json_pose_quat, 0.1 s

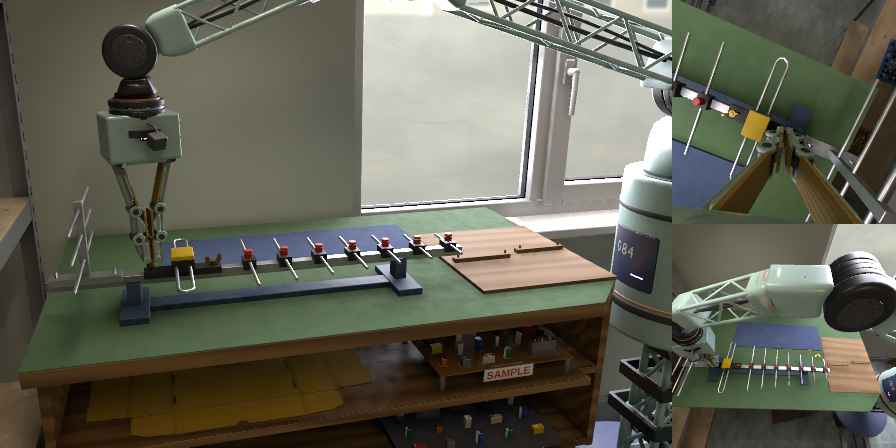R 1097 -54 914, 0 0 -100, 96 28 0, 3. Base. Camera 1041 1078 1293, -23 -93 -29, -97 24 0
{"arm": {"position": [1.097, -0.054, 0.914], "rotation": [0.001, -0.601, -0.799, 0.001], "gripper": 0.003}, "base": [0.000, 0.000, 0.000]}

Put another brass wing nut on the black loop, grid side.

{"arm": {"position": [1.096, -0.054, 0.913], "gripper": 0.000}}
